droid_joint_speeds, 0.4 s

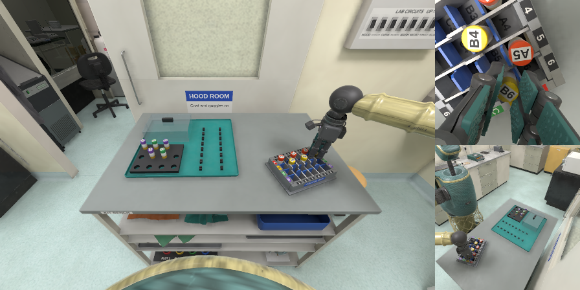R joints 110 58 72 111 99 86 -24, 692 -296 81, 1 -1 -100, 97 -25 1, 19. Torso joints 557. Head 11 42. Camera 133 15 553, 73 14 -66, 19 -98 0

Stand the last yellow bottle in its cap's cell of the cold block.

[0.00, 0.00, 0.00, 0.00, 0.00, 0.00, 0.00, 0.69, 0.000, 0.00, 0.00]
